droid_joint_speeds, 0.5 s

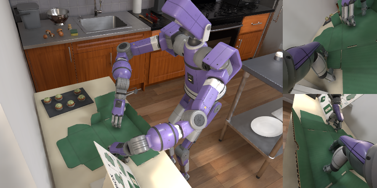R joints 90 38 -89 99 56 -44 23, 512 -37 867, 0 0 -100, 69 73 1, 58, tips 15 9 124, 21 84 125, 4 80 124, -12 84 122. L joints 74 22 -34 48 74 -66 -61, 634 165 849, 5 -7 -100, -50 86 -8, 29, tips 16 -16 107, 16 -77 107, 6 -44 74, -10 -41 66. Torso joints 458. Base. Camera 947 782 1772, -46 -65 -60, -84 54 5

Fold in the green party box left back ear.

[0.00, 0.00, 0.00, 0.01, 0.00, 0.00, 0.00, 0.54, -0.001, -0.010, 0.002, -0.001, 0.007, 0.000, 0.000, 0.001, 0.002, 0.000, 0.000, 0.000, -0.12, 0.03, 0.17, 0.07, 0.19, 0.05, -0.17, 0.71, -0.002, 0.000, -0.002, 0.000, 0.000, 0.000, 0.000, 0.000, 0.000, 0.000, 0.000, 0.000, 0.000, 0.000, 0.000, 0.000]
